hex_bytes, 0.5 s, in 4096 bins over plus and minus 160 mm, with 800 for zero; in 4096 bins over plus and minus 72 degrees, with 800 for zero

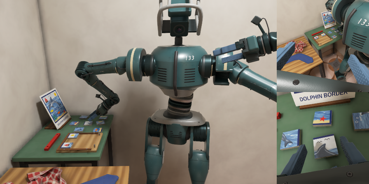R -337 556 1363, -80 60 -5, -6 0 100, 69. L 297 96 782, -82 32 46, 56 32 77, 110. Base. Camera 1425, -1 27 96, 100 3 0

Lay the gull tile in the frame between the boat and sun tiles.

75E8048848008008005F4800800800800800800000800800800
